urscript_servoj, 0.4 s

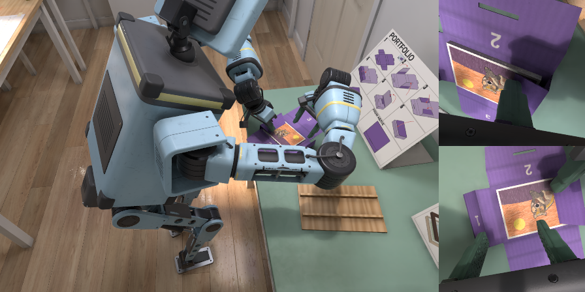R joints 111 29 -80 89 99 -100 48, 496 -120 83, -31 8 -95, -21 97 15, 66. L joints 118 12 -105 121 51 -79 130, 418 -33 28, 42 -17 -89, -19 94 -27, 0. Torso joints 329. Base. Camera -14 -711 918, 19 60 -78, 92 -38 -6
servoj([1.9436, 0.4987, -1.3916, 1.5542, 1.7225, -1.7393, 0.8406]) # right
rq_move(102) # right
servoj([2.0630, 0.2159, -1.8305, 2.1074, 0.8882, -1.3764, 2.2651]) # left
rq_move(255) # left
set_torso([0.329])
set_base([0.000, 0.000, 0.0000])

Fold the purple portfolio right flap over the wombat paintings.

servoj([1.8864, 0.5847, -1.3962, 1.5909, 1.6726, -1.6488, 0.7675]) # right
servoj([2.0602, 0.2154, -1.8349, 2.1016, 0.8905, -1.3740, 2.2613]) # left
set_torso([0.327])
